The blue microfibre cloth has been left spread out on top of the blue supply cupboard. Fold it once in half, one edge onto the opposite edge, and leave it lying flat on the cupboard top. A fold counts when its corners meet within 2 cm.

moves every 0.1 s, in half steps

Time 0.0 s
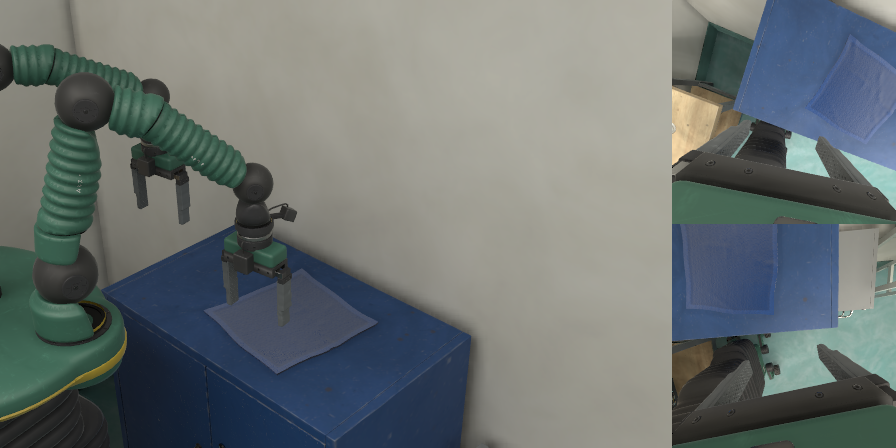C531 R465750598500600500583500444110e401639584 L408742677500600500583500444110e340648648

R496496500500500500493 L496498500500500500493
hold
hold
hold
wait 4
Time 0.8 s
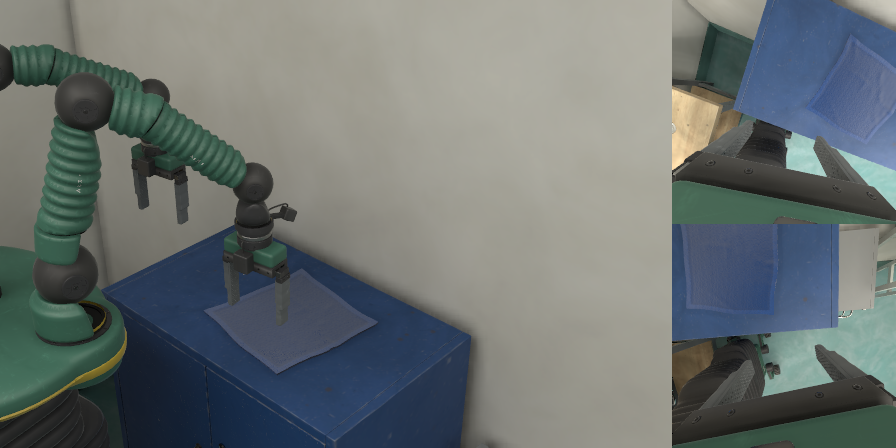C531 R465750598500600500583500444103e401639584 L408742677500600500583500444103e340648648

Le494502516
Le491502525
Le491502527
hold
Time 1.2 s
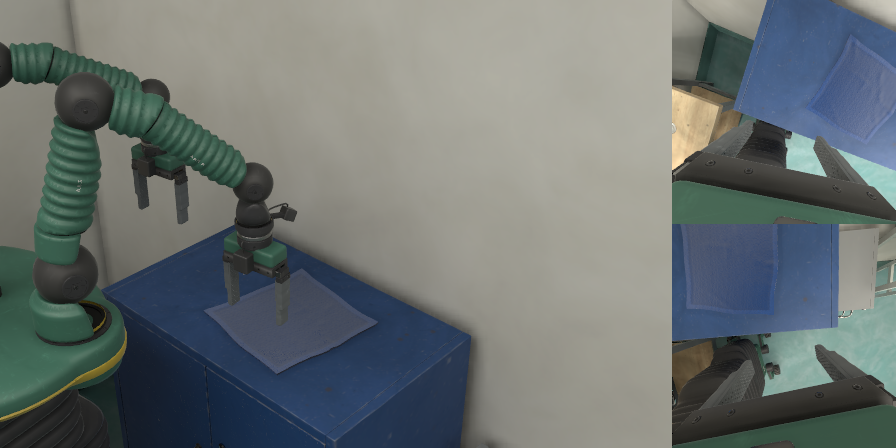C531 R465750598500600500583500444103e401639584 L408742677500600500583500444103e338648652

Le497502512
L498496498
hold
hold
hold
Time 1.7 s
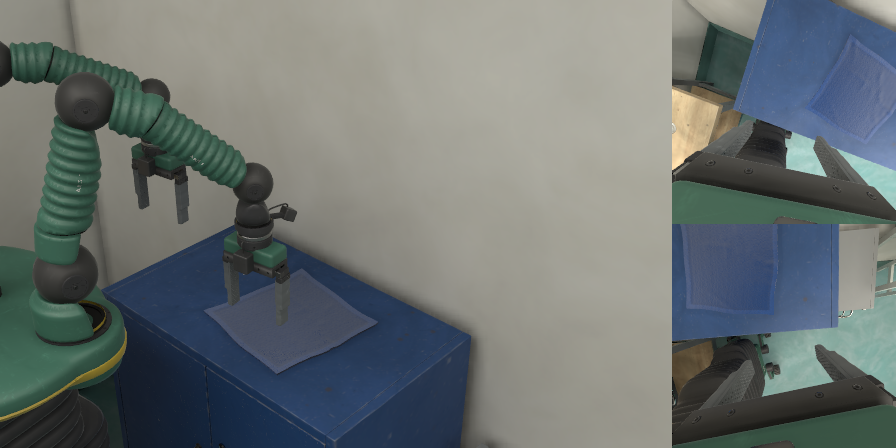C531 R465750598500600500583500444103e401639584 L408742677500600500583500444103e338649653

B500500498
B500500489
B500500473
R498498498 B500500457
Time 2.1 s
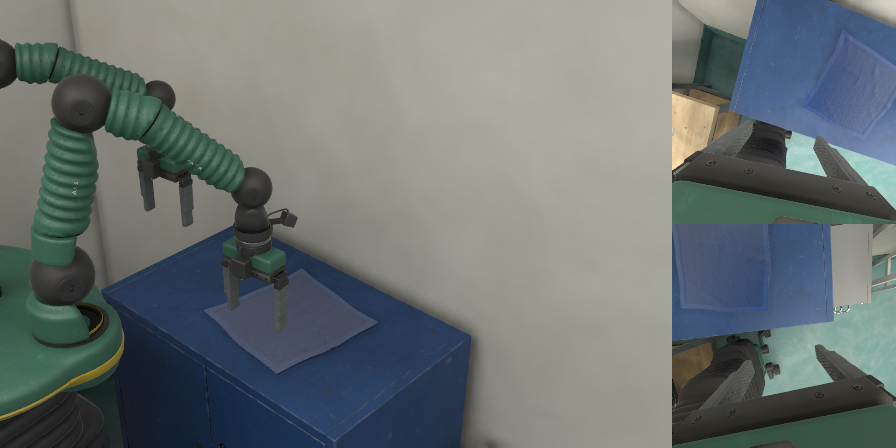C531 R465750591500600500580500440103e400639581 L413742673500600500580500440103e340649653

B500500445
B500500439
B500500440
B500500447
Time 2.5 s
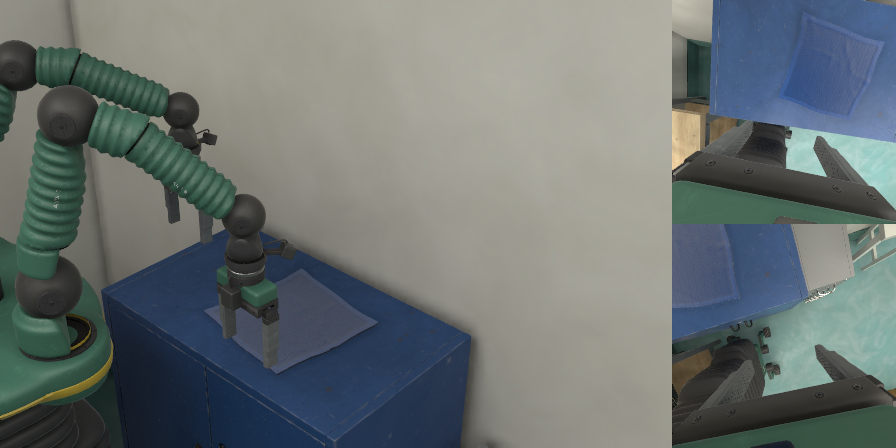C531 R463751567500600500568500426103e398639570 L427742657500600500568500426103e351649651

B500500460
B500500477
hold
hold
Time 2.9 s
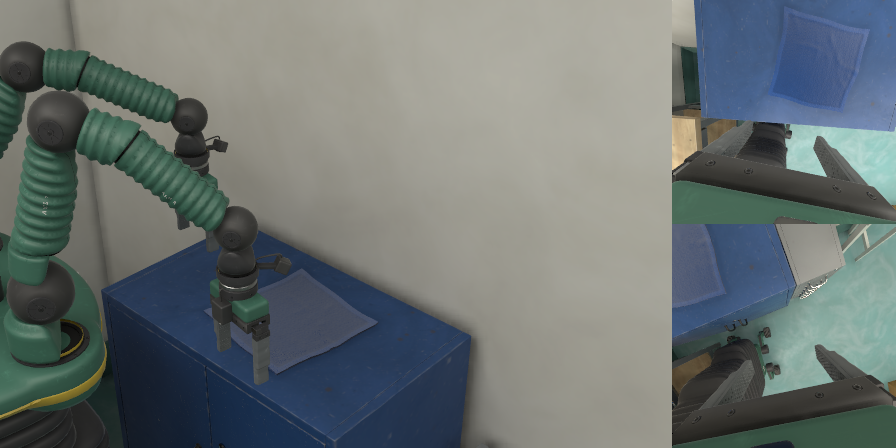C531 R461751560500600500563500422103e396639565 L430742652500600500563500422103e356649650

hold
hold
hold
hold
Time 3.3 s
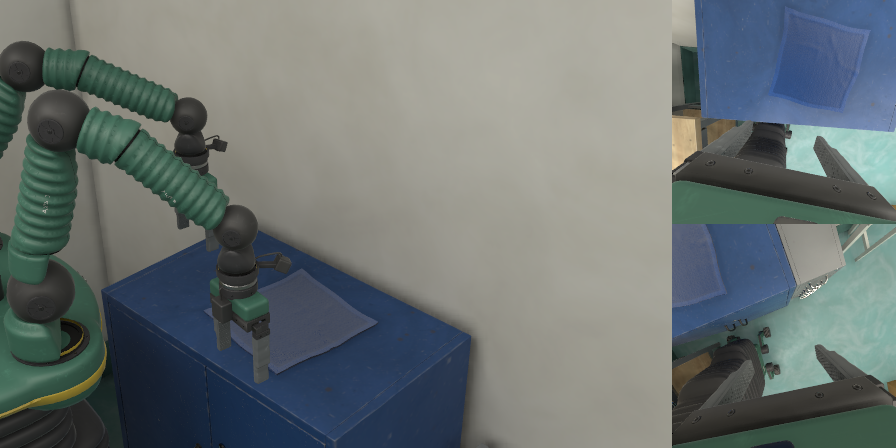C531 R461750560500600500563500422103e396639565 L430742652500600500563500423103e356649650

R499506512500492500460 L498508504500508500460
R501516528500480500460 L499520508500518500460
R504526545500470500460 L499532512500528500460
R505532553500464500460 L500538516500536500460
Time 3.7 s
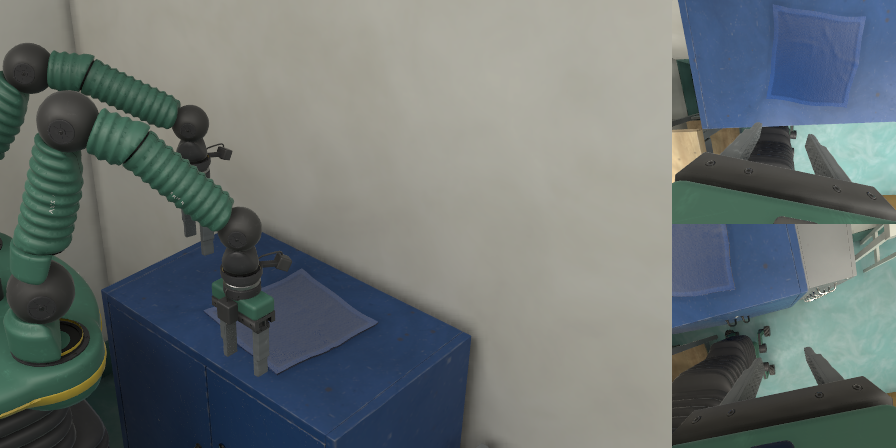C531 R462755566499600500575500434061e399640567 L430748654499600500551500414067e357650651

R504534557500462498471 L500542516500540500466
R504534557500460498500 L501544514500540498500
R505534555500460500500 L501542514500538498500
R505534555502462500500 L501542514500538500500
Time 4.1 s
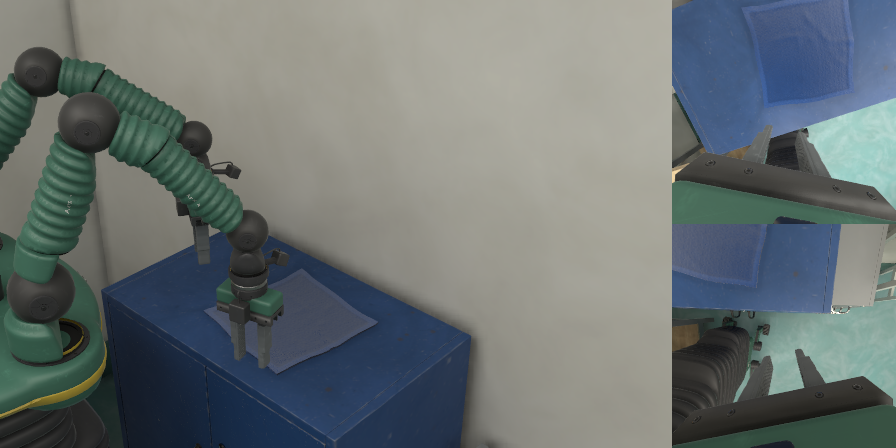C531 R464763578499600499591500458040e405642571 L431757657500600500524500403040e361653655

R506536557502462498500 L501542514500540500500
R506536557500460498500 L503542514500540498500
R504534557500460500500 L500542516500538498500
R504534557502462500500 L498542516500538500500
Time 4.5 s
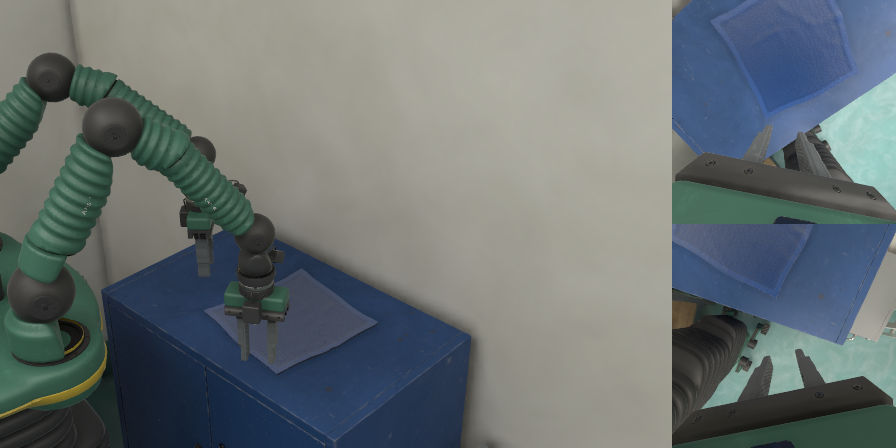C531 R466771590499600500599501486040e412646576 L432767660500600500495500400040e365657659

R505536555502462498500 L501542514500538500500
R505536555500460498500 L501542514500538500500
R504534557500460498500 L501542514500540498500
R506534557502462498500 L501542514500540498500
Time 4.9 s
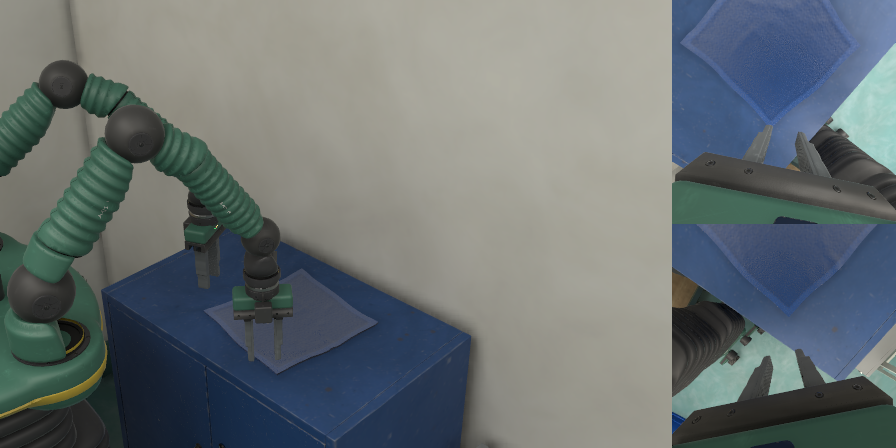C531 R467780602500600500599500515040e419651581 L433777663500600500466500406040e368662663

R504534557502462500500 L500542516500538500500
R505534555500460500500 L500544516500538500500
R507534555500460498500 L503544514500540498500
R505534555500462498500 L501542514500538498500
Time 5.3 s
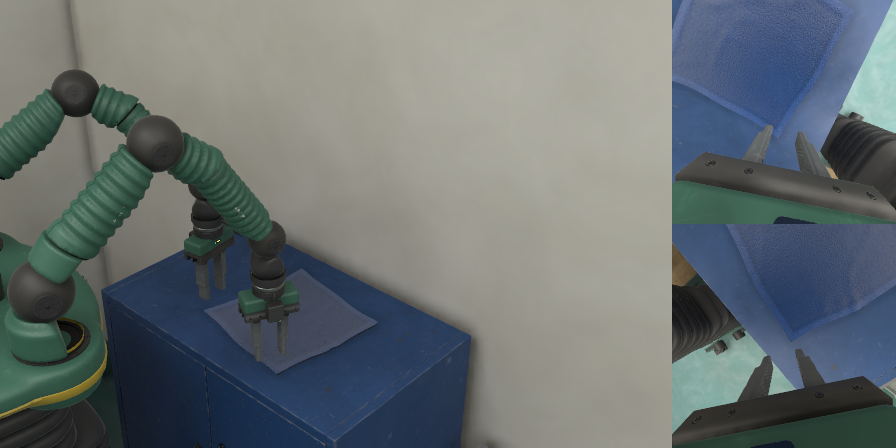C531 R469788614500600500591501542040e426658587 L434787666500600500441500420040e372669668

R505532553502464498500 L501538514500536500500
R503530549502466500500 L499534512500532500500
R502522536500474500500 L499528510500526500500
R501514526500482498500 L499518506500518498500
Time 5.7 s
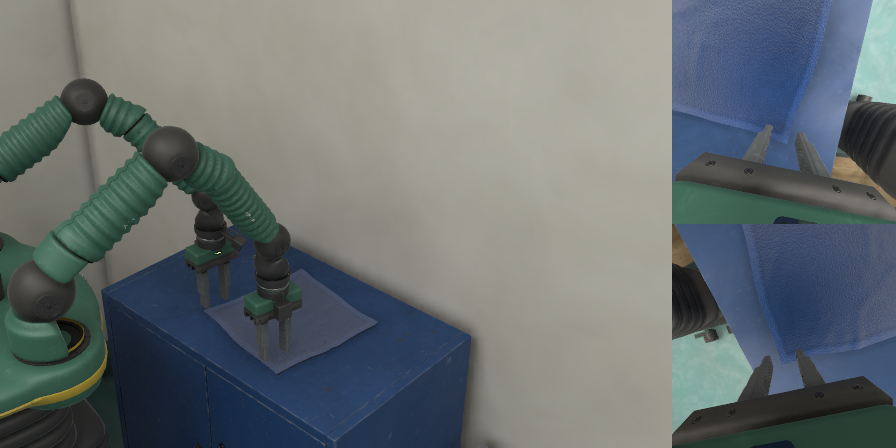C531 R470794623499600500579501561040e431665592 L434794669499600500424499434040e374675671

R499506514 L498508502500510498500
L496500500
hold
R498496498500500500500
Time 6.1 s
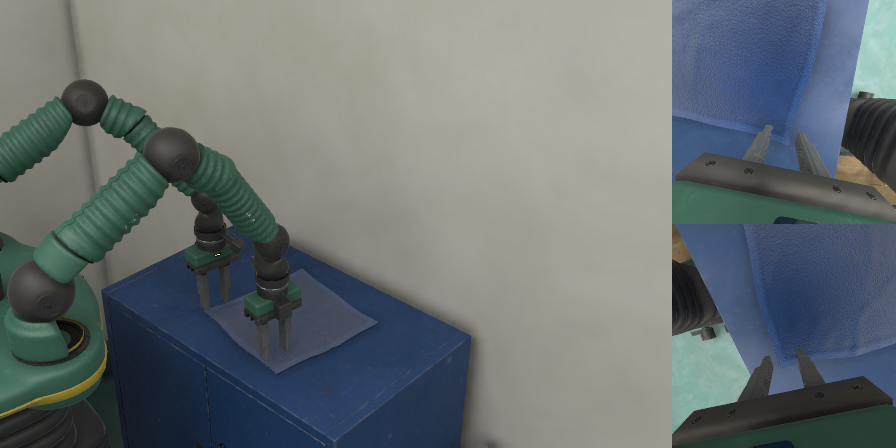C531 R470795624500600500578500563040e431666593 L434795669500600500423500437040e375675672

hold
hold
R498496502
hold
L494494499
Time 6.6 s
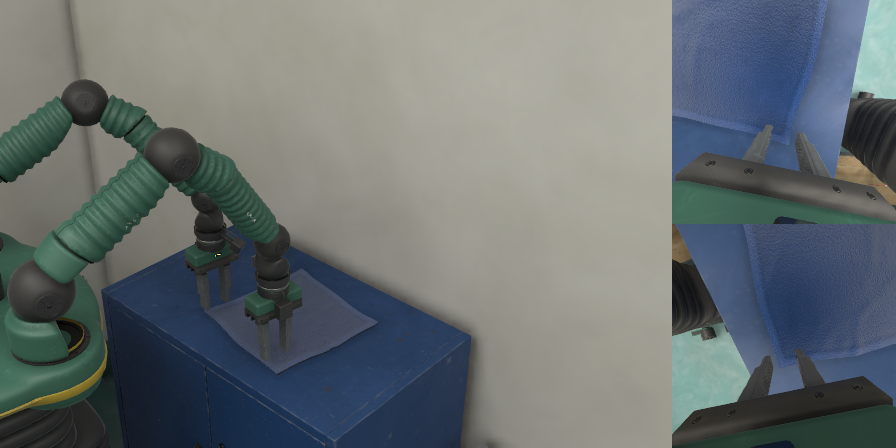C531 R470795624500600500578500563040e431666593 L434795669500600500423500436040e375675672

hold
hold
hold
R498506500 L498506500
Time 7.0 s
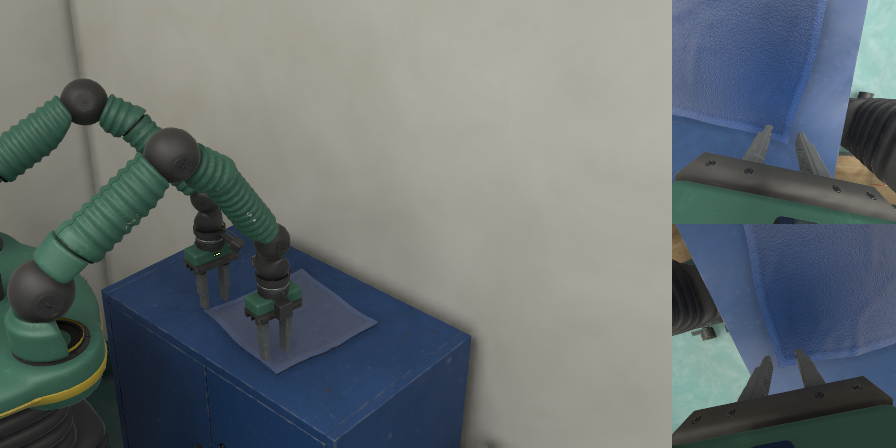C531 R470795624500600500578500563040e431666593 L434795669500600500423500436040e374675672

R498524500 L498526502
R498536500502498498500 L498538502
R498536502 L500538502
R498528500500500500500 L498528502
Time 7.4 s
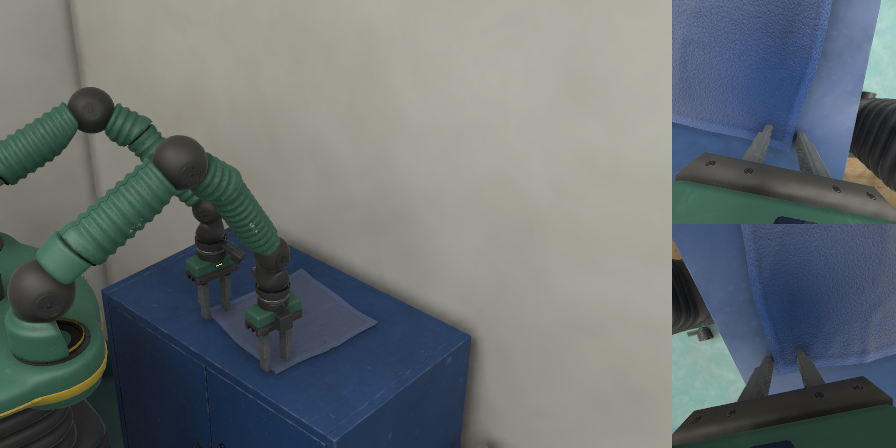C531 R470803624500600500577500564039e434670594 L434803669500600500423500436040e377679672

R498516500 L496520500
R496514500 L496514500
R498510500 L496510500
R498506500 L496506500
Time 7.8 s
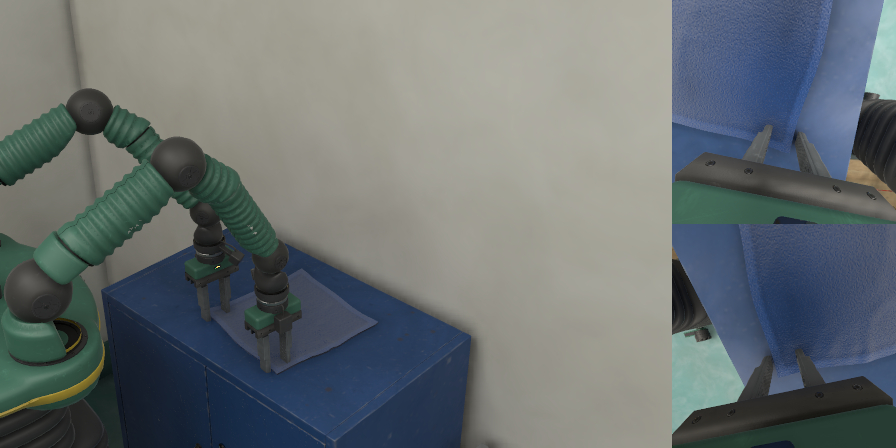C531 R471803624501600501577498563040e434671595 L434803669501600501423502436041e378680672

hold
R496504500 L496506500
L496504500
R496504500498500502490 L496504500498500504460
R496504500498500502490
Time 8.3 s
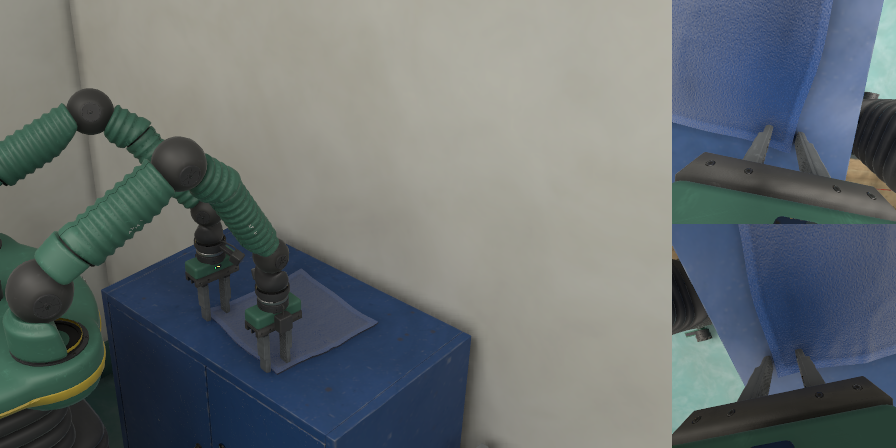C531 R471803625501600501577499563034e434671595 L434803669501600501423501437032e377680672

R496504498498500502490
R496502496500500502490 L494502497
R494502495500500502490
R494504495498500502490
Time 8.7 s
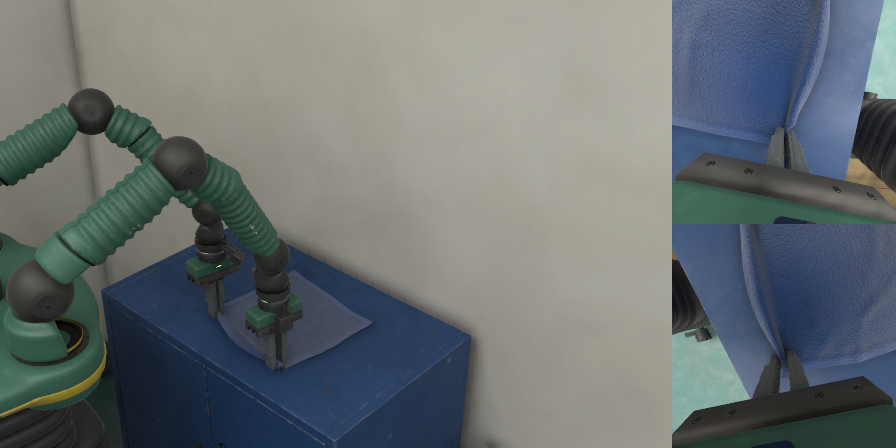C531 R471803625501600501577498563015e434671595 L434803669500600500423500436005e377680672

R494504497498500502493
R494502497498500502495
hold
R496504498
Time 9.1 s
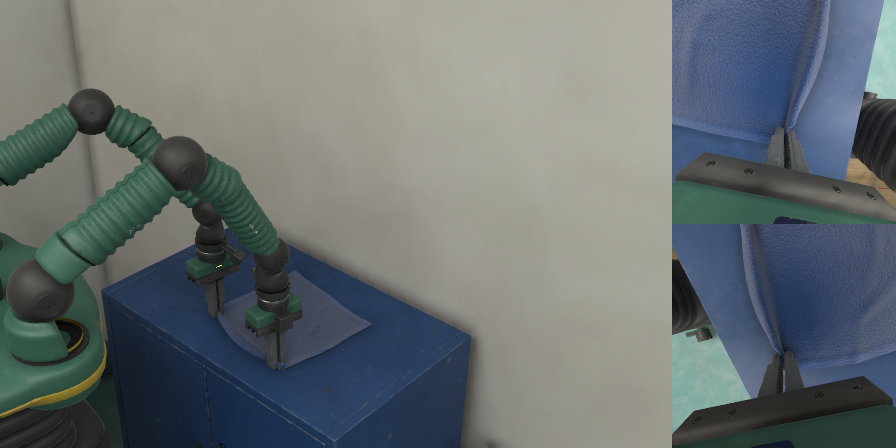C531 R471803625501600500577499563006e434671595 L434803669500600500423500436005e377680672

hold
hold
L496504500
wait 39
R502488502500498500500 L502488504502500498500
R509472509502498498500 L507472509502500496500
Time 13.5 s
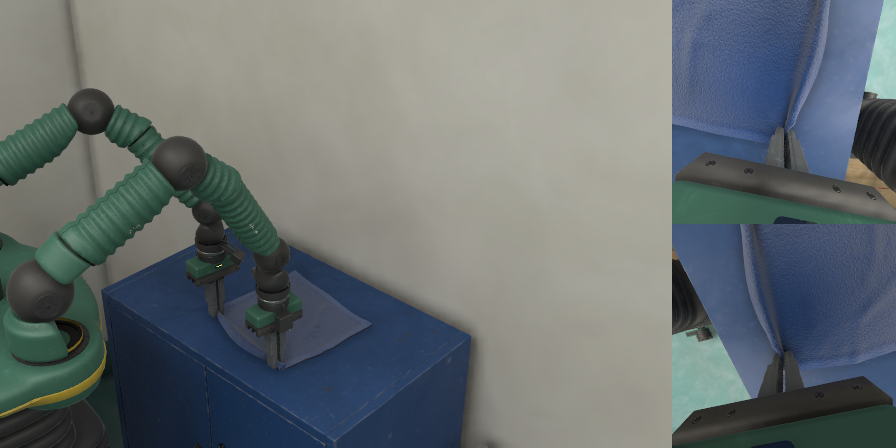C531 R471802625501600500577499564006e434671595 L434802670500600501423501436005e377680672

R522454520507500493500 L520454520505500492500
R531442529509500489500 L531442529509500489500
R544438541511500487500 L544436543511500487500
R555440552514500485500 L555440552514500485500
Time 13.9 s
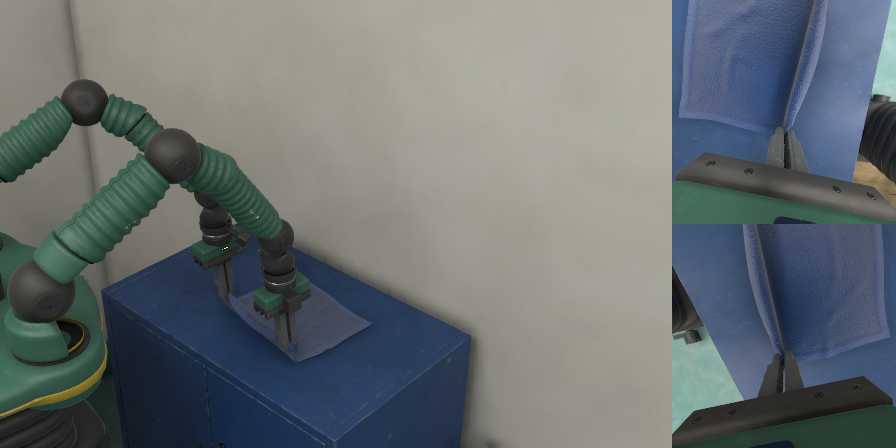C531 R478792631507600507577490563006e431666592 L441791676507600506423509437005e375675671

R566450561514500483500 L566452559516500482500
R572466566514500481500 L572466564516500482500
R570486565514500481500 L570486563516500482500
R568504563516500482500 L568504561516502482500
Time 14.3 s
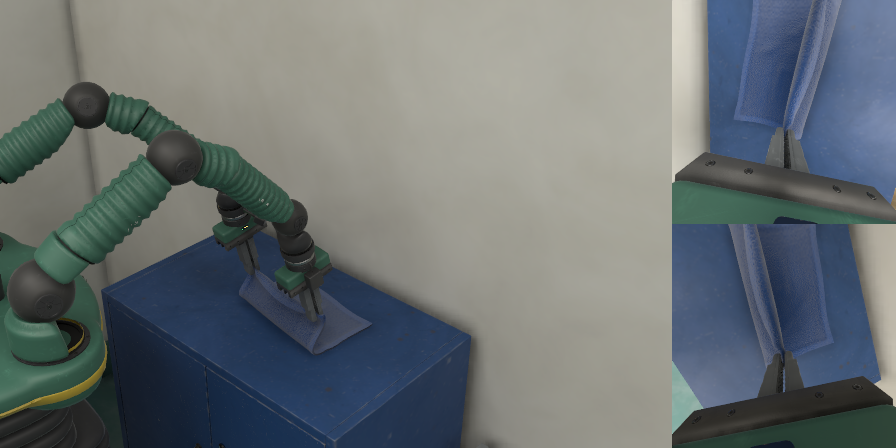C531 R493785644519597516575475562006e432669594 L456784688519597516425525439005e376677670

R564522559516500482500 L563520557516502482500
R559534552514500483500 L559534552514500481500
R548542543511500487500 L550542545512500485500
R539544536509500489500 L539544536509500487500
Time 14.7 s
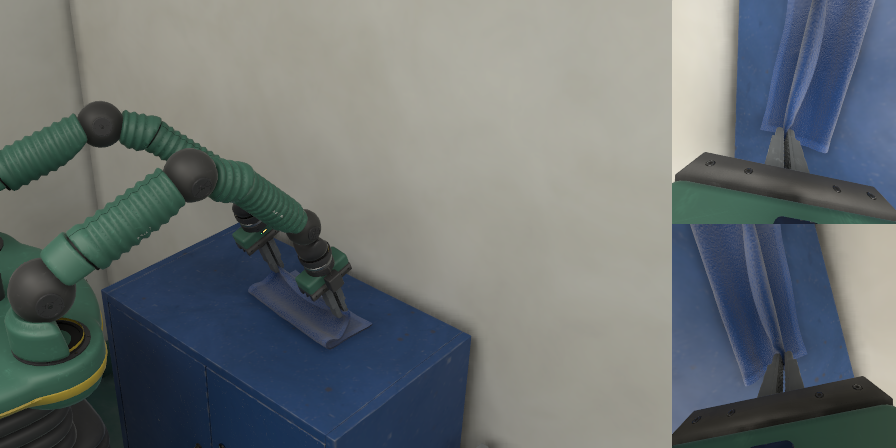C531 R506791655529592525571462559006e438680598 L469791700530592525429539442004e382688670

R526540525 L526540525
R513532513503500494500 L513532515503500494500
R503518506 L503516506
hold
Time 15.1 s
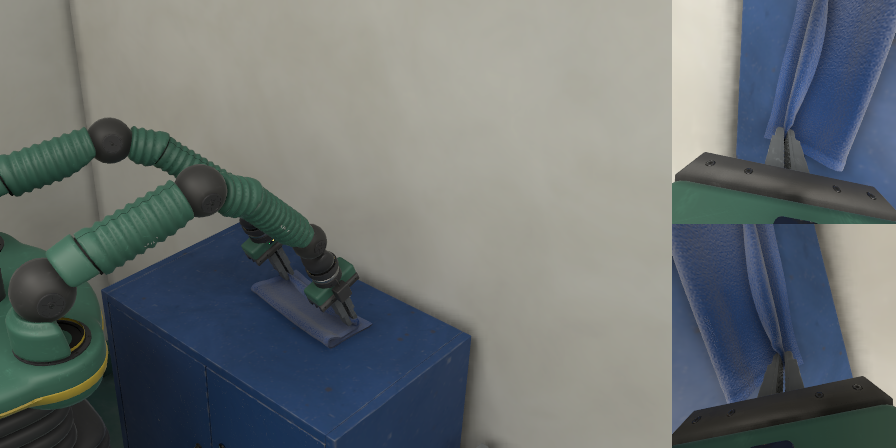C531 R510799659532591527570458558006e440687601 L473798703533590527430543443004e384695671

hold
hold
L496498500
hold
R496496500
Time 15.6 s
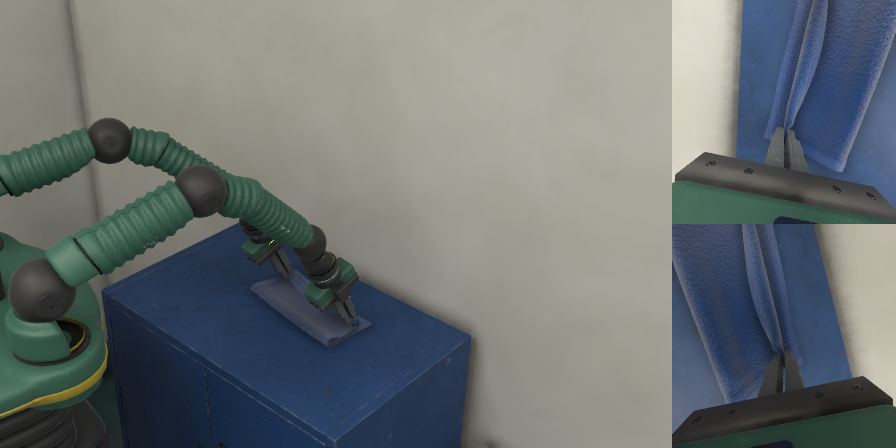C531 R510799659533590527570457558006e440687601 L473798703533590527430543443004e384695671

R494494499 L496498500
R494492499
L496498500
hold
hold
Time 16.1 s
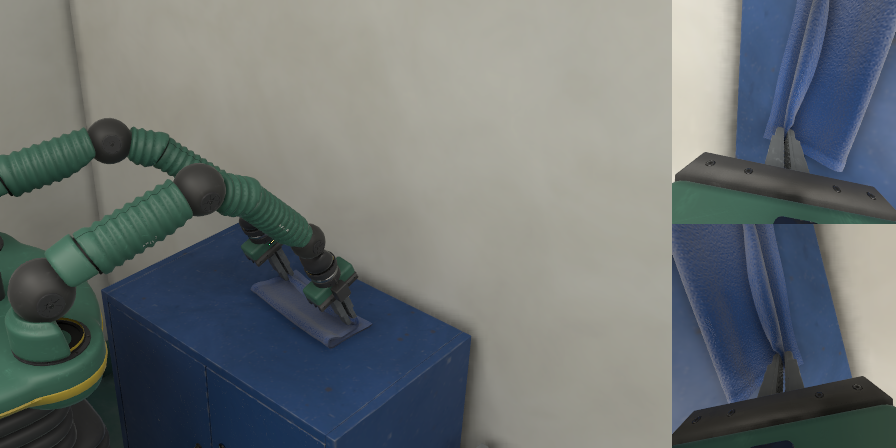C531 R510798659533590527570457558006e440687601 L473798703533590527430543443004e385696671

hold
R498496500500500500511 L496496500500500500513
hold
hold
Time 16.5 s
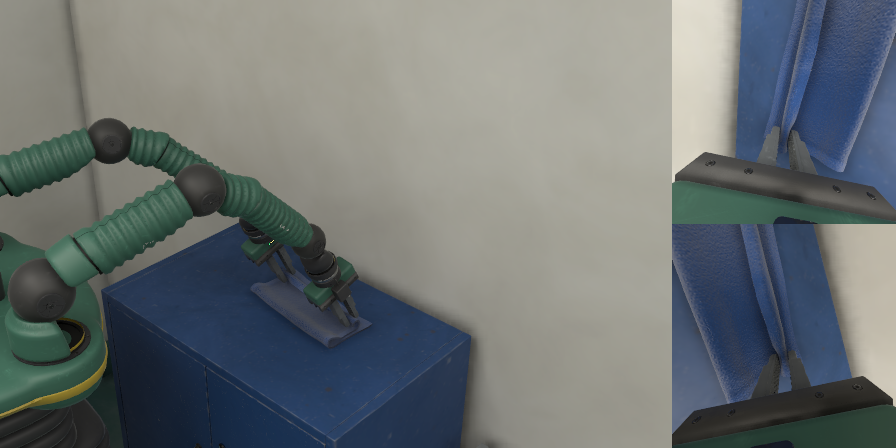C531 R510798659533590527570457558017e440687601 L473798703533590527430543443017e384696671

R496496500 L498496500
hold
hold
hold
hold
hold
hold
L496496500
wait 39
R498494500 L498496500
R502490502 L500492502
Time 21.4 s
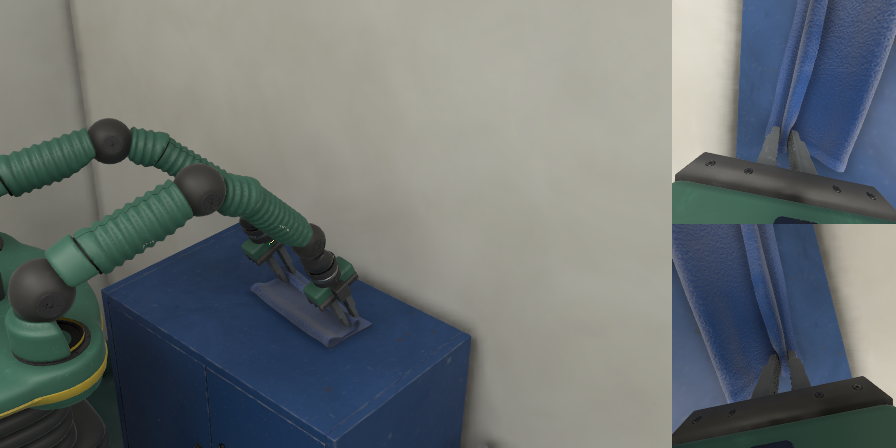C531 R510798659533590527570457558017e440687601 L473798703533590527430543443017e385696671

R503486506500500500511 L503488506500500500511
R505484509 L505484509
R507482509500500498526 L507482509500500500524
R509478509 L507478509
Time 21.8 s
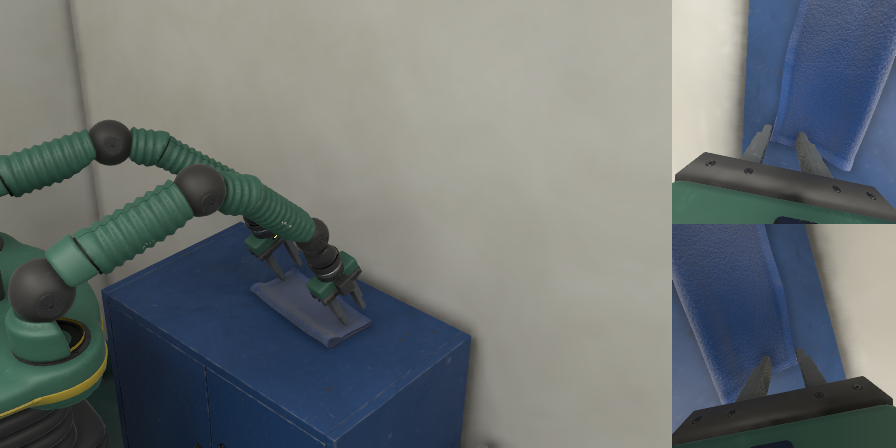C531 R512795661533590527570457558044e440687601 L475795705533590527430543443044e385697671

R507470507500500500516 L507470507500500498515
R504462504 L504460504
R496450498 L496450498
R485436490 L485436490
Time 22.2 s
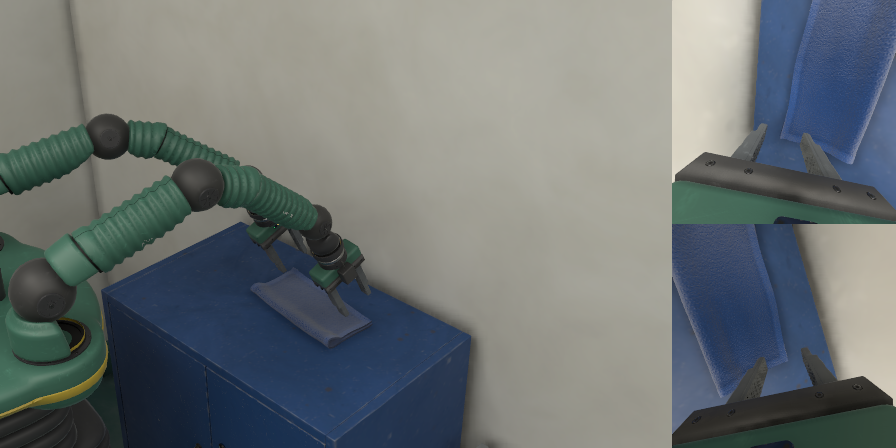C531 R513787661533590527570457558058e439684600 L476787705534590527430543443058e383693671

R474428481 L472428481
R461436472 L461436472
R459452470 L459452470
R468470477 L466470474
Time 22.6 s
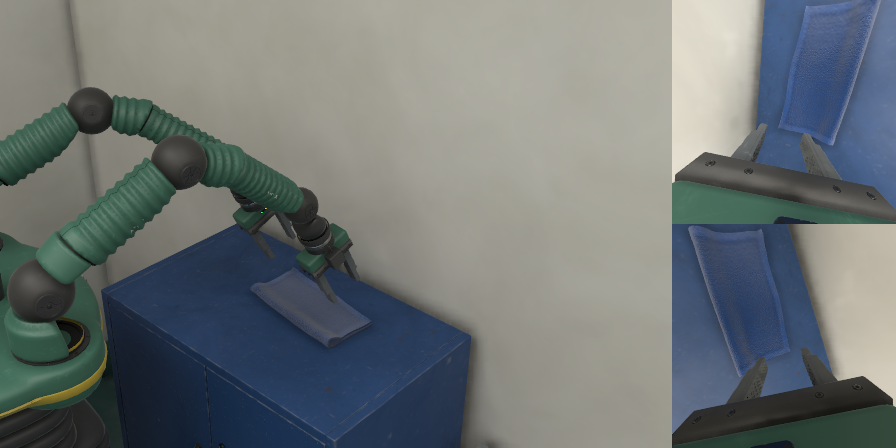C531 R506775656533590528569457557058e434671595 L469775700534590528431544443058e378678669

R481484486 L479486486500500502500
R490494495 L490496495
hold
L498498500
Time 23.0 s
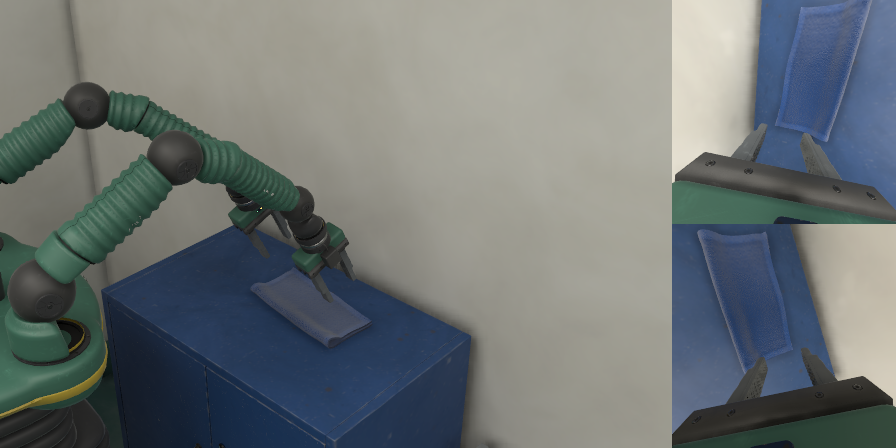C531 R504774655533590527570457558058e432668594 L468775699533590527430543443058e377675668

hold
hold
hold
L498496500
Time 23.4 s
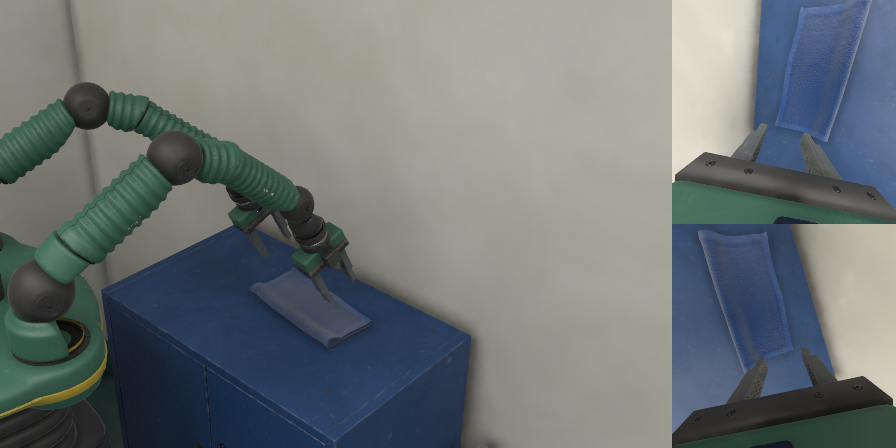C531 R504774655533590527570457558058e432668594 L468775699533590527430543443058e377675668

hold
hold
hold
hold
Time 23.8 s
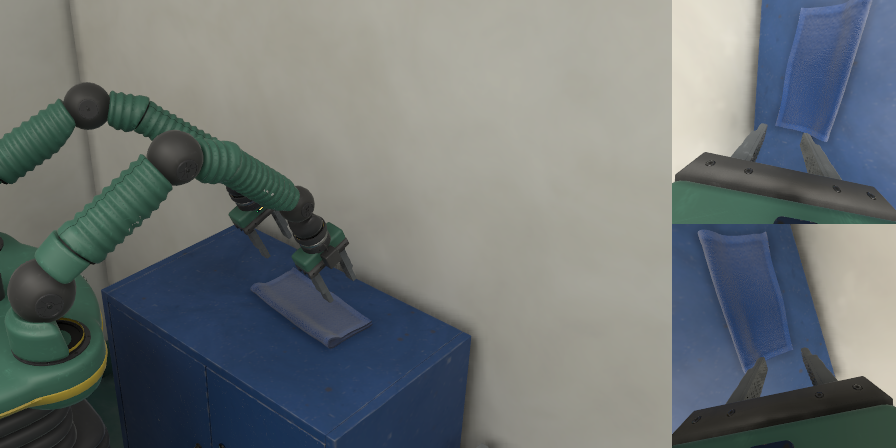C531 R504774655533590527570457558058e432668594 L468775699533590527430543443058e377675668

L498496500
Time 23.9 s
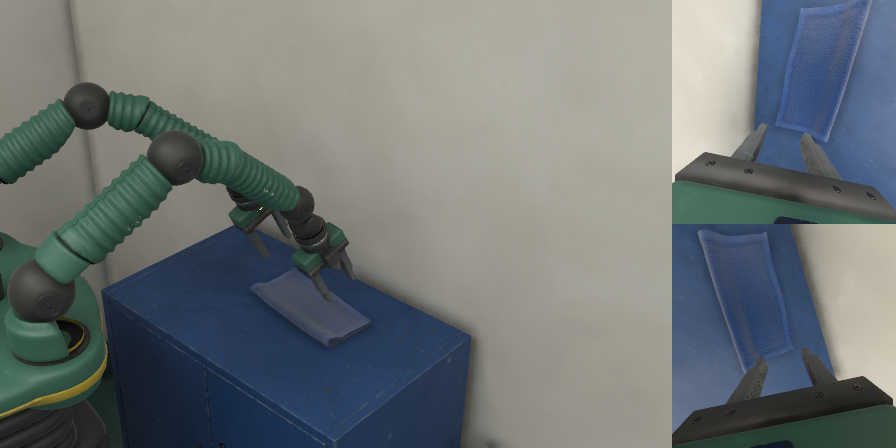C531 R504774655533590527570457558058e432668594 L468775699533590527430543443058e377675668

hold
hold
hold
L496496500
done
